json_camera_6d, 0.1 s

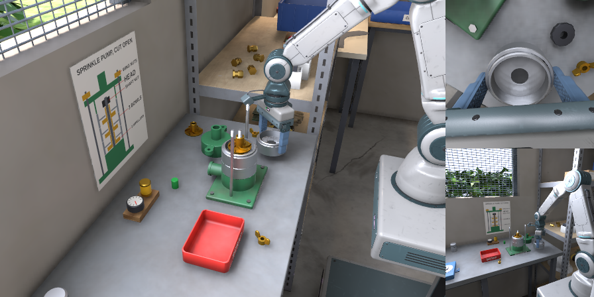R 141 -23 1067, 0 83 56, -46 -50 73, 88. Base. Camera 629, 1 -83 -56
{"arm": {"position": [0.141, -0.023, 1.067], "rotation": [-0.889, 0.254, -0.380, -0.457, -0.503, 0.733], "gripper": 0.088}, "base": [0.000, 0.000, 0.000]}

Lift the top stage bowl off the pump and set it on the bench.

{"arm": {"position": [0.141, -0.006, 1.079], "rotation": [-0.889, 0.253, -0.381, -0.457, -0.504, 0.732], "gripper": 0.078}, "base": [0.000, 0.000, 0.000]}
